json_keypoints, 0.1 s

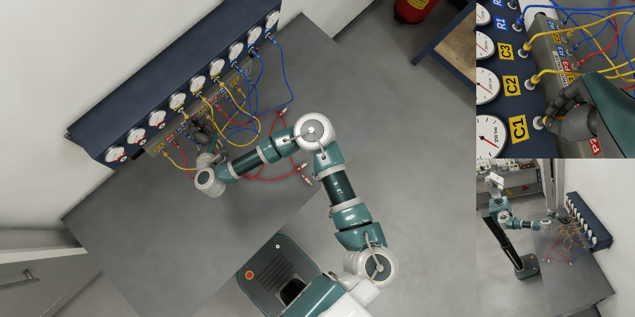R 679 -133 328, 100 -2 0, -1 -77 -64, 0, tips 15 39 124, 21 54 125, 3 53 126, -10 40 66, -22 39 60. Base. Camera 324 2 1322, 16 -15 -97, -69 -72 0
{"arm": {"points": [558.8, -130.8, 328.0, 678.9, -125.0, 334.5, 678.7, -140.4, 321.6], "thumb": [15.3, 39.0, 124.1], "index": [21.3, 54.2, 125.5], "middle": [3.2, 53.4, 125.5], "ring": [-10.1, 40.4, 66.2], "little": [-21.6, 39.3, 59.6]}, "base": [0.0, 0.0, 0.000]}

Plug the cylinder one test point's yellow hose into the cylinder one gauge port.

{"arm": {"points": [563.1, -130.4, 329.4, 683.2, -124.4, 336.2, 682.9, -140.1, 322.9], "thumb": [13.6, 40.9, 123.2], "index": [21.3, 54.1, 125.5], "middle": [3.8, 52.9, 125.9], "ring": [-10.2, 40.0, 65.9], "little": [-21.5, 39.4, 59.6]}}
